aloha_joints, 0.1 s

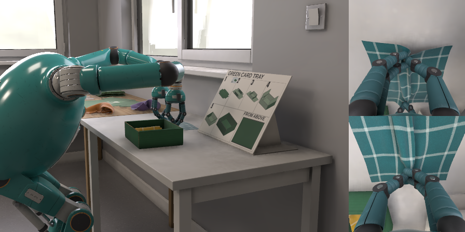R joints 122 48 -77 88 95 -90 67, 560 -57 35, -1 0 -100, 100 0 -1, 0, tips 0 -5 146, 12 1 145, -12 6 148. L joints 132 60 -95 95 -77 78 60, 560 129 35, 1 1 -100, 100 -1 1, 0, tips 0 5 145, 12 -6 147, -12 -1 145. Torso joints 272. Base. Camera -93 -1705 365, 36 92 -17, 93 -37 -1
[2.312, 1.042, -1.659, 1.656, -1.337, 1.365, 1.053, 0.00, 0.000, 0.005, 0.145, 0.012, -0.006, 0.147, -0.012, -0.001, 0.145, 2.132, 0.837, -1.336, 1.532, 1.656, -1.567, 1.172, 0.00, 0.000, -0.005, 0.146, 0.012, 0.001, 0.145, -0.012, 0.006, 0.148, 0.272, 0.000, 0.000, 0.000]

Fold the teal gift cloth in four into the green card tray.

[2.319, 1.045, -1.655, 1.655, -1.332, 1.373, 1.051, 0.00, 0.000, -0.003, 0.141, 0.012, 0.002, 0.143, -0.012, 0.002, 0.143, 2.139, 0.835, -1.332, 1.527, 1.660, -1.576, 1.171, 0.00, 0.000, 0.004, 0.140, 0.012, -0.003, 0.143, -0.012, -0.004, 0.143, 0.272, 0.000, 0.000, 0.000]
